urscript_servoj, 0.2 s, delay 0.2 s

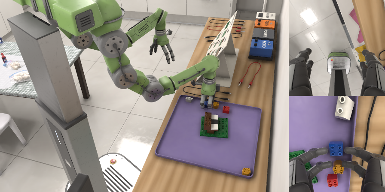R joints 20 9 22 72 134 128 87, 503 -355 16, 0 0 -100, 90 44 0, 37, tips 18 -28 131, 18 25 131, -18 20 129, -18 -20 129. L joints -16 27 18 66 124 143 -130, 580 51 107, 0 0 -100, 0 -100 0, 126, tips 18 74 147, 18 -74 147, -18 -74 147, -18 74 147. Torso joints 744. Base. Camera -465 -1054 1068, 48 60 -64, 73 -67 -9
servoj([0.3535, 0.1519, 0.3878, 1.2509, 2.3333, 2.2419, 1.5230]) # right
rq_move(180) # right
set_thumb([0.018, -0.028, 0.131]) # right
set_index([0.018, 0.025, 0.131]) # right
set_middle([-0.018, 0.020, 0.129]) # right
set_ring([-0.018, -0.020, 0.129]) # right
servoj([-0.2847, 0.4678, 0.3167, 1.1457, 2.1567, 2.5003, -2.2704]) # left
rq_move(0) # left
set_thumb([0.018, 0.074, 0.147]) # left
set_index([0.018, -0.074, 0.147]) # left
set_middle([-0.018, -0.074, 0.147]) # left
set_ring([-0.018, 0.074, 0.147]) # left
set_torso([0.744])
set_base([0.000, 0.000, 0.0000])

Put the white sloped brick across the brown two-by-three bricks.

rq_move(181) # right
set_thumb([0.018, -0.027, 0.131]) # right
set_index([0.018, 0.026, 0.131]) # right
set_middle([-0.018, 0.026, 0.131]) # right
set_ring([-0.018, -0.026, 0.131]) # right
set_base([0.000, 0.000, 0.0001])
